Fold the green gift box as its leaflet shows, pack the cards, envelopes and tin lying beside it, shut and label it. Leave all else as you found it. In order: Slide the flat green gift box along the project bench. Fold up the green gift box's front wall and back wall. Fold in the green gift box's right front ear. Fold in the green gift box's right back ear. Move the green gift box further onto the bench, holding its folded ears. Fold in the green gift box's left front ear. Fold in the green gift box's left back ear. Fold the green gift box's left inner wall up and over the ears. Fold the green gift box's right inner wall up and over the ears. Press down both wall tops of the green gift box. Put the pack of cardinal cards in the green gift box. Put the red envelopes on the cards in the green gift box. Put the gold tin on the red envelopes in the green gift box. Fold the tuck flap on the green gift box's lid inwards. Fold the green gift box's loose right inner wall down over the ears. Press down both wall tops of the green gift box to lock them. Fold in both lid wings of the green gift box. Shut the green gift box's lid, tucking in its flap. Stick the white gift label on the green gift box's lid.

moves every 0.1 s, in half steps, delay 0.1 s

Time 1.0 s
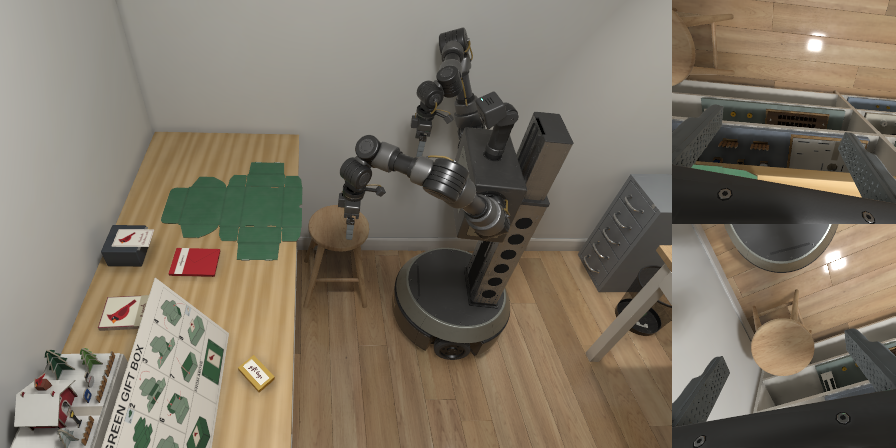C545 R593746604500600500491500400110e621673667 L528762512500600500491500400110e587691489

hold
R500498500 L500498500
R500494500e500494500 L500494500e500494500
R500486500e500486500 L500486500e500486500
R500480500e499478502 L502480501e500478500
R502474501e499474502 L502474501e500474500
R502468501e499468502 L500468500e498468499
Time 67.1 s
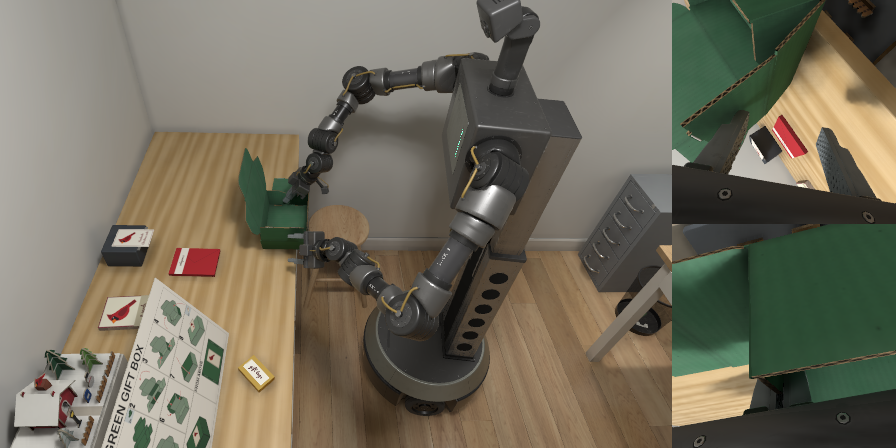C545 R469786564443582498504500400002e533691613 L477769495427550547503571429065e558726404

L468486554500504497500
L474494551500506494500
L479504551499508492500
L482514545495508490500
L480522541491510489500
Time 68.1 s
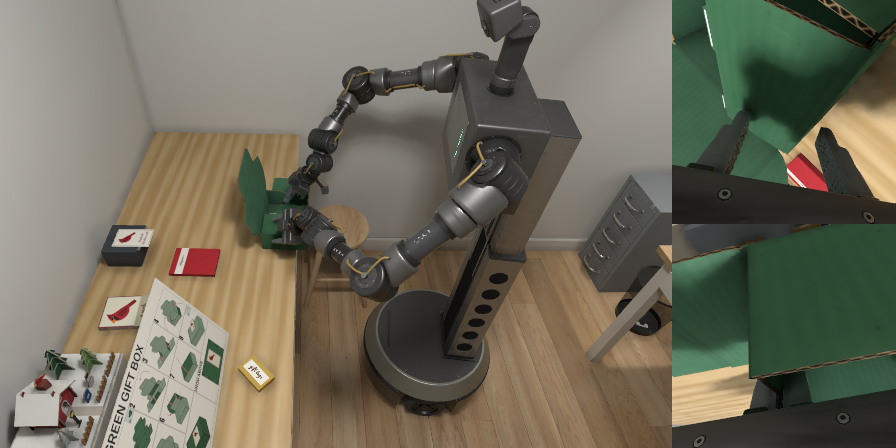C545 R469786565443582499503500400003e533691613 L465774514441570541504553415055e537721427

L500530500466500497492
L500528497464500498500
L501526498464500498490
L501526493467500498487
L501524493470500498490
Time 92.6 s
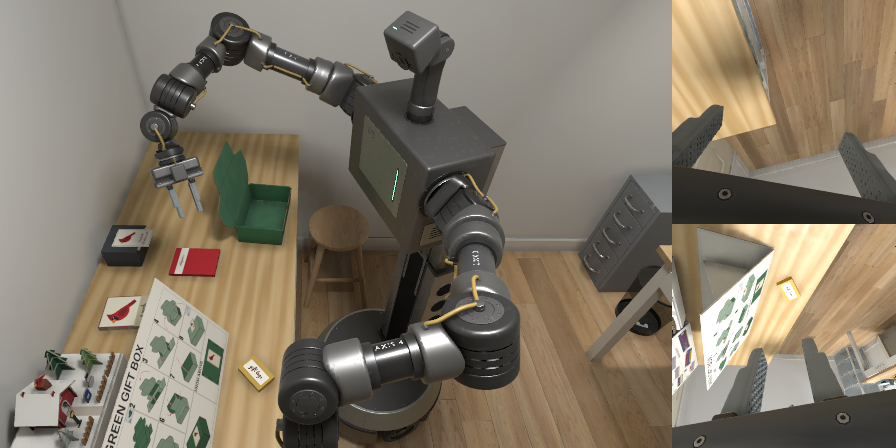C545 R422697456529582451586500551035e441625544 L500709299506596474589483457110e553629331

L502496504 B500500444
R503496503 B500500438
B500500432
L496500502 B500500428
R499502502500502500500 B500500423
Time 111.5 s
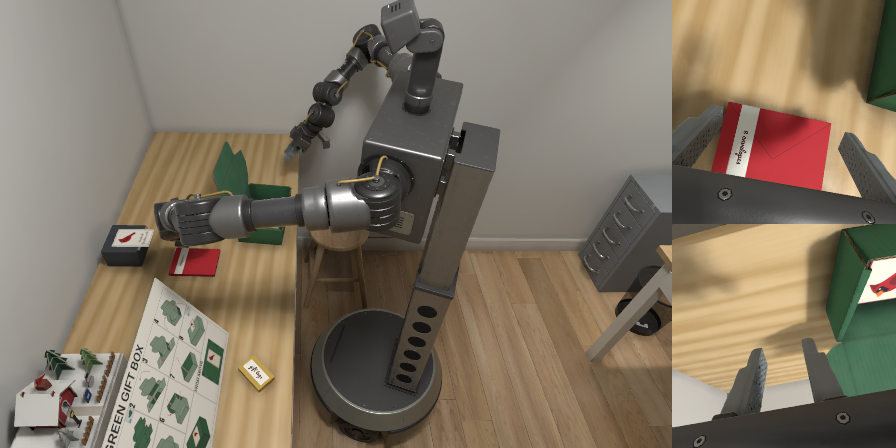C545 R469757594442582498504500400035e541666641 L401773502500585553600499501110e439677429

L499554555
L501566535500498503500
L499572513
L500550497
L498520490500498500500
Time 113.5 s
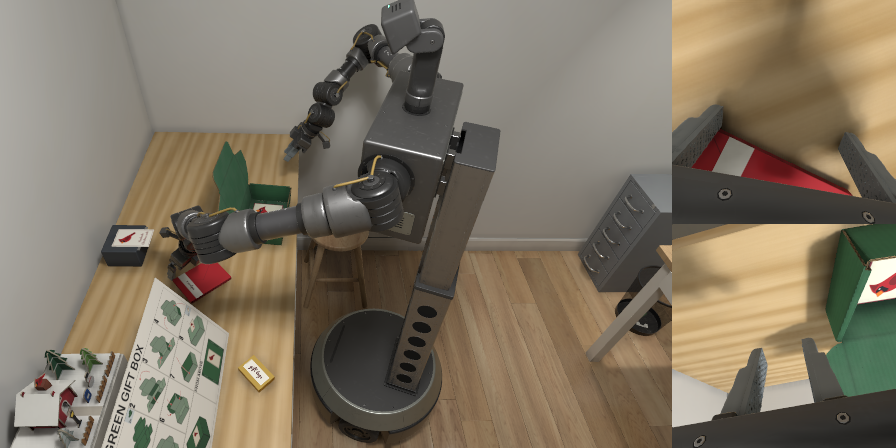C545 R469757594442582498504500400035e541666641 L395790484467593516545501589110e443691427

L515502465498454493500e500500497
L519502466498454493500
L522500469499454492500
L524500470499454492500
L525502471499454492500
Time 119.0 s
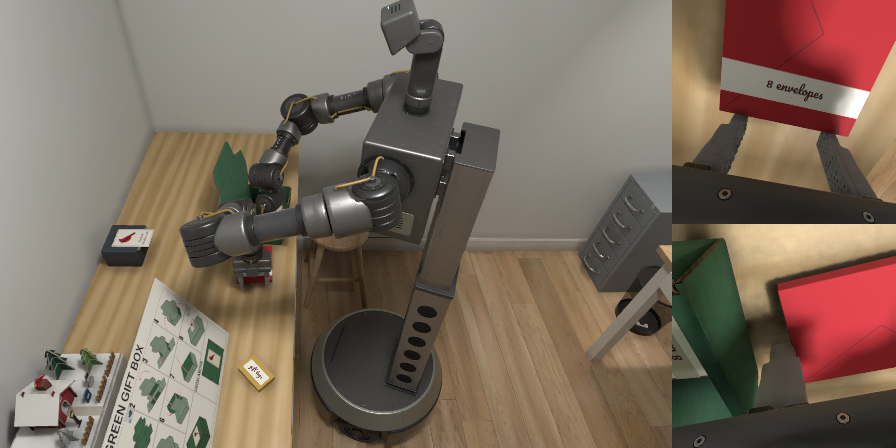C545 R448782507469595498510501400000e484689562 L454783466500600494599500510066e441683420

R509432505498508499500 L494432516501510498500e488446508
R514436515498514499500 L492438525503514500500
R517450520497518500500e494468519 L489450530502520501500
R520466526497520500500 L488464538502522501500
R515484543498514499500 L494482556503514500500
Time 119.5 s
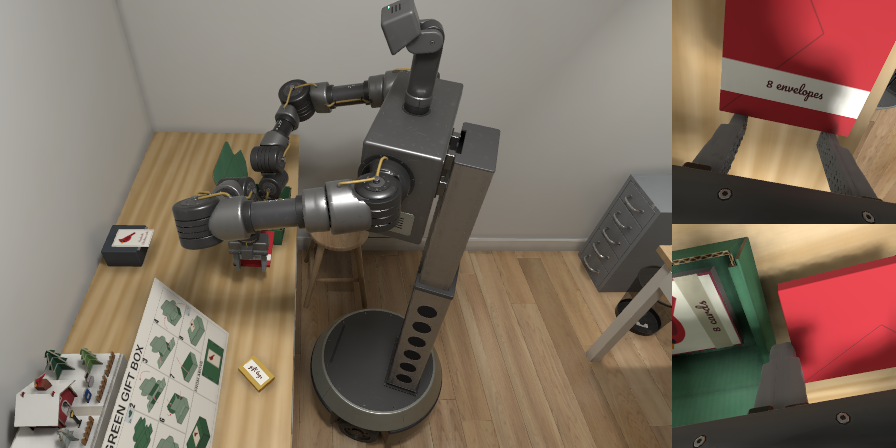C545 R451768512469595502496501400000e482680567 L452769471499600494600500496066e439672424

R507496562 L498494575
R503500575 L500500588
R502500582 L500500594
R502500582e526490582 L502500595e510500589
R502498582e529488582 L503500593e515482595
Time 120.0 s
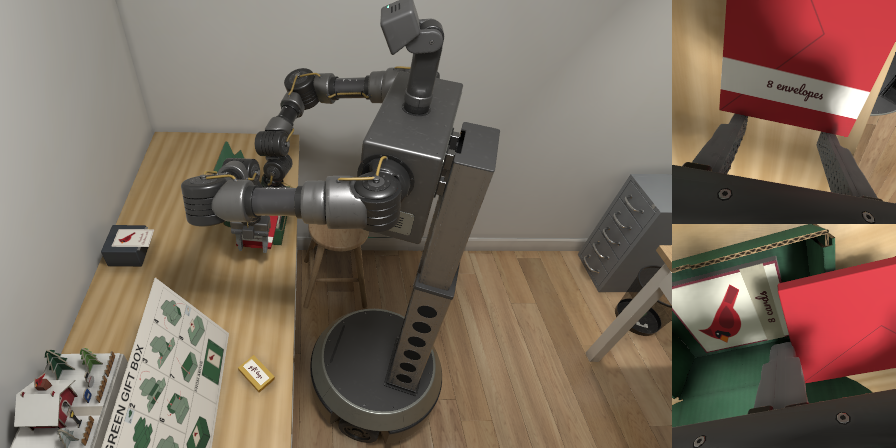C545 R452768531469595503494501400000e485680582 L451769490500600494600500494066e439672439

R504498581e535490579 L503498593e517482595
R504500583e537492576 L502498595
R504502578e537492567 L503500591
R502502571e537492561 L502500582
R500498551 L501498562502500501500
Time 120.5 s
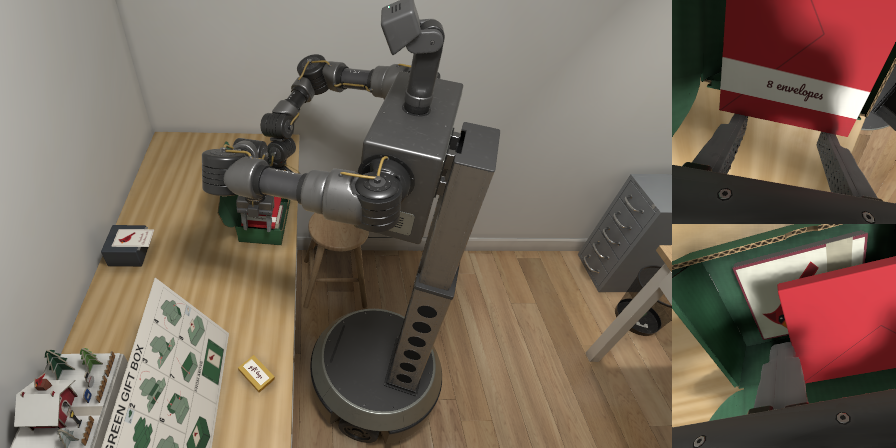C545 R453769555469595503494501400000e496677605 L452769514500600494600500494066e446671466

R502498534 L500498545
R502498525 L502500537
R500498521 L502500534
R501498511 L500498524
hold
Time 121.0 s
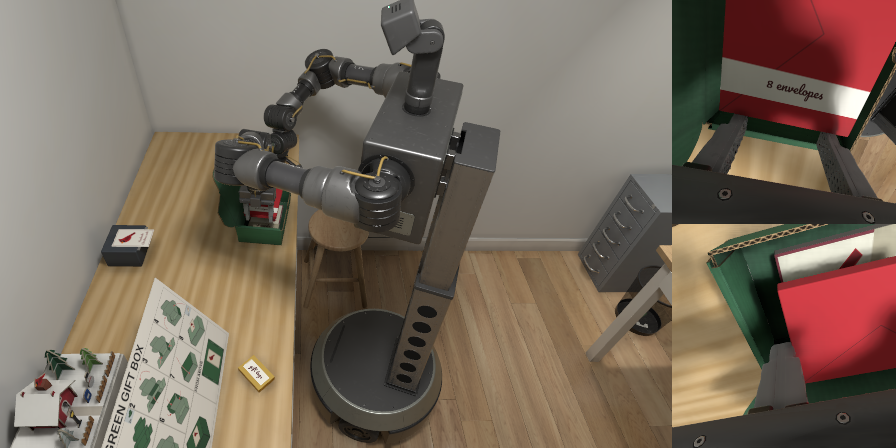C545 R453768564469595503494501400000e501676611 L452769523499600493600500494066e450671474

hold
hold
R494506492 L493506505
R487516494 L488518505
R491534495 L489534506
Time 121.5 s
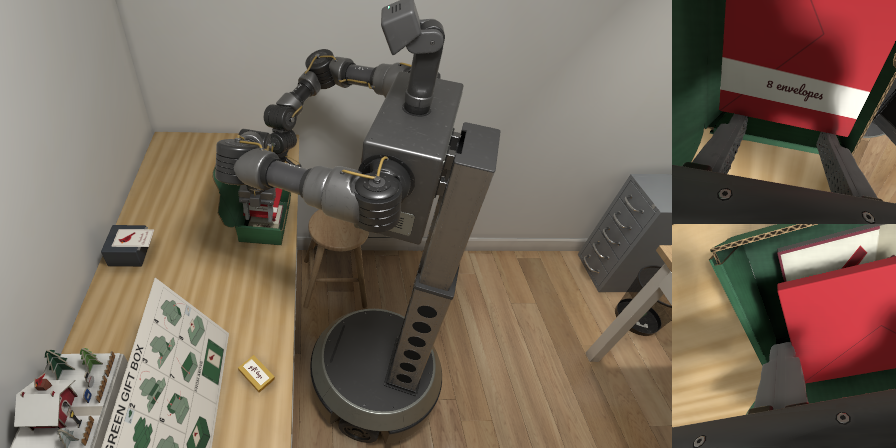C545 R452770564469595503494501400000e500678610 L451771523499600494600500494066e450673474

R497548495 L496548505
R500556494 L500556506
R501554493e504534490 L502552504
R501538493e501520493 L502538504
R501520493 L502522504
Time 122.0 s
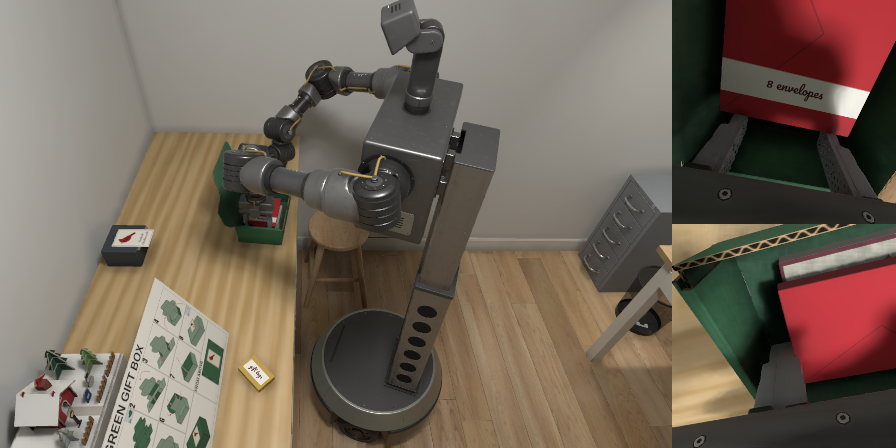C545 R451783564469595503494501400000e501686608 L450784523499600494600500493066e454681476

R501512493 L500514506
R501512493 L500510503
R500508500 L500506497
R502500507 L499500492
R501488508 L499488492
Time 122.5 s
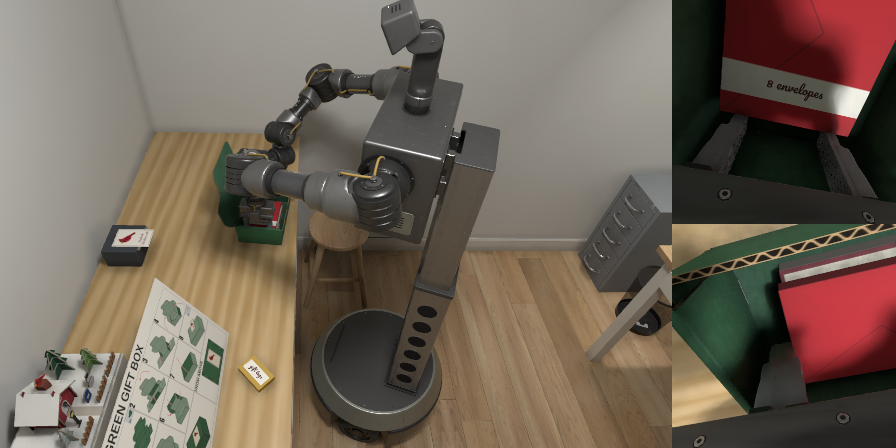C545 R451785565469595502494500400000e502687608 L450786522499600494600500493066e454683476

R502474504 L501476496
R508454499 L508456497
R515436498e501458520 L514436499
R517428499e500450518 L517428499
R517434499500500500500e500452516 L517432499
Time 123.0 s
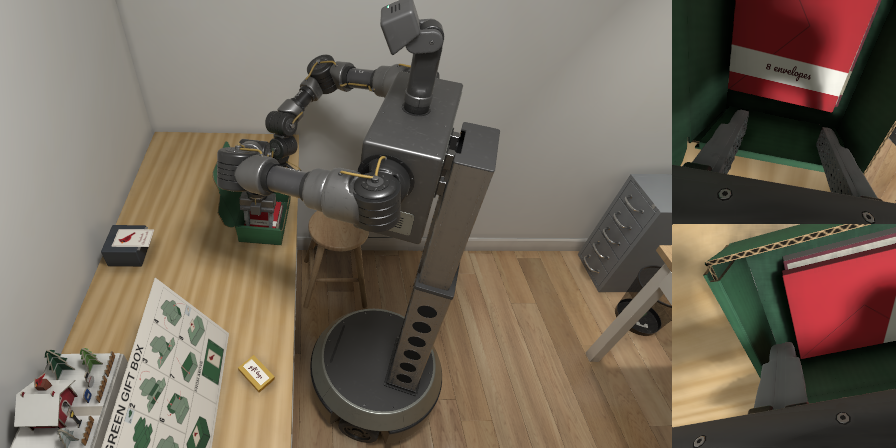C545 R454772565469595502494500400000e502679612 L452773522499600495600501494066e450674473

R511460499 L510458498
R503486500 L504486498
hold
hold
hold
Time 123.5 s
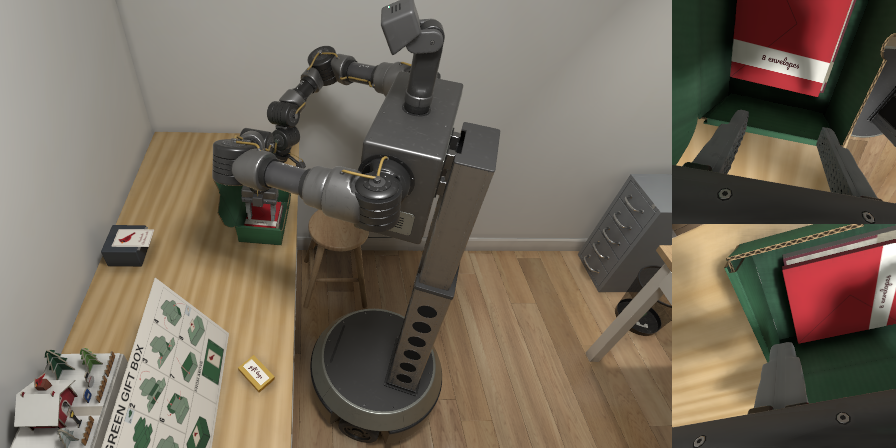C545 R455767565469595502494500400000e502675613 L454768522499600494600501494066e449670472

hold
hold
hold
hold
R510494522498476506500 L534486455497490497503e484486473
R520486547494450513500 L564474409494480498506e471468445
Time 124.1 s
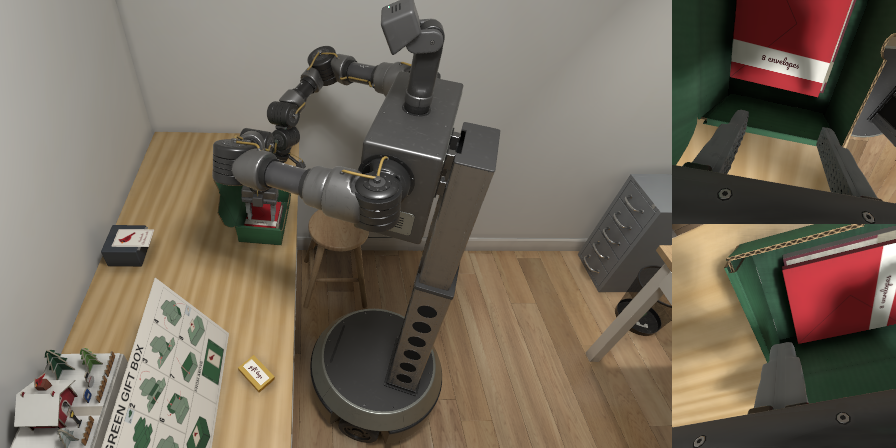C545 R455767565469595501496500400000e505675616 L455768521499600494600500495066e448669470

R526480558491440516500 L565472384493474499500e467472428
R528478556490440515500 L552478375491474498509e470470425
R526480555492440515500 L533488366491474495500e472470417
R525482554492440515500 L518494361491474495512
R523482552492440515500 L510498362493474496500
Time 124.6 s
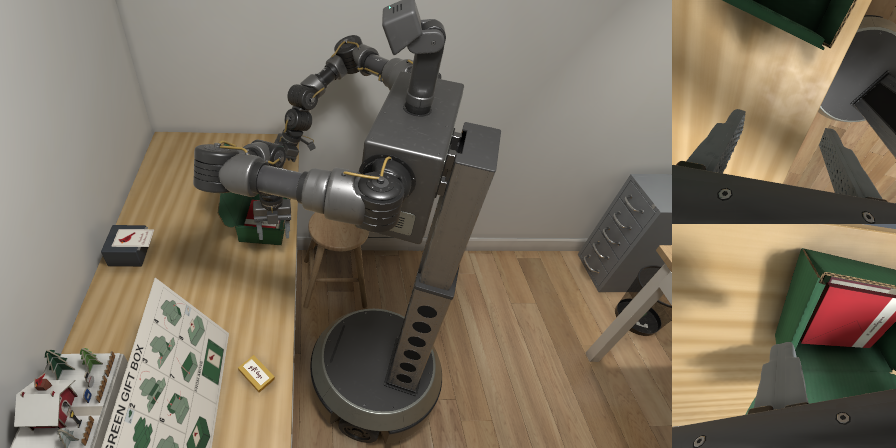C545 R462762580463589475549496413000e531671636 L468762489504599488598498518078e440662448

R528482554492440515500 L509500359491474495504
R529480555492440515500 L508498363491476495500
R528482554492444515500 L510498365493476496503e501492378
R516488533495464509500 L507500365493474496500
L506500366493474496500
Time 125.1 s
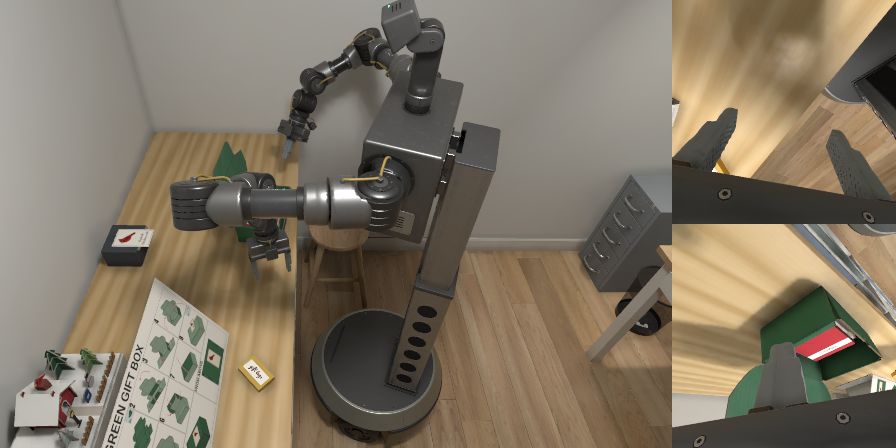C545 R469757595471582451586500450000e542668641 L471762452510598484591497540085e439662414

L501502362491476498500
R501500498 L496506363491476498500
L482514372491474498500
R502500501 L461522383491474498500e553494397
Re500502500 L432536408493476496500e534502440
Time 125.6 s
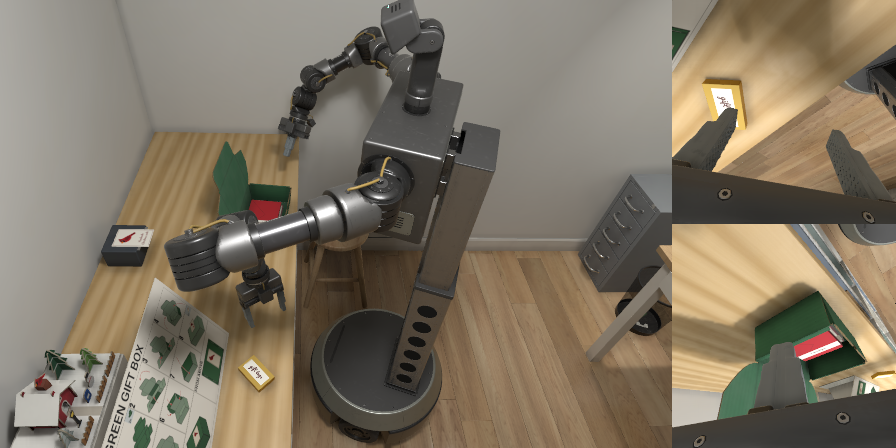C545 R469757595473582450588500452000e542668641 L468764416518596480579498561085e452661379

L412544433493478496500e519526472
L438530461494486498500e507530492
L478510489
L499500502
hold
